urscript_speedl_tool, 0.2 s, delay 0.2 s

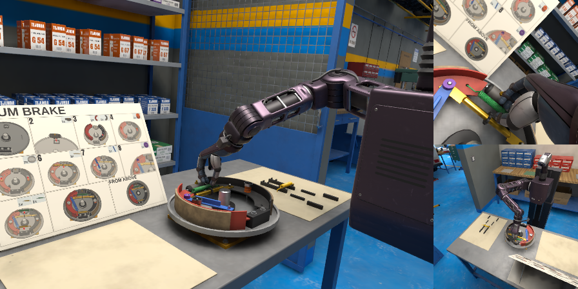R 2 292 865, 0 100 0, -75 0 67, 14, tips 12 26 104, 19 53 105, 5 52 106, -8 34 48, -19 34 44. Base. Camera 378, 2 22 98, 100 -8 0

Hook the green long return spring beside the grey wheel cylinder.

speedl(in_tool([0.001, -0.002, 0.035, 0.00, 0.00, 0.00]), a=5)
rq_move(212)
set_thumb([0.000, 0.000, 0.000])
set_index([0.000, 0.000, 0.000])
set_middle([0.000, 0.000, 0.000])
set_ring([0.000, 0.000, 0.000])
set_little([0.000, 0.000, 0.000])
set_base([0.000, 0.000, 0.00])
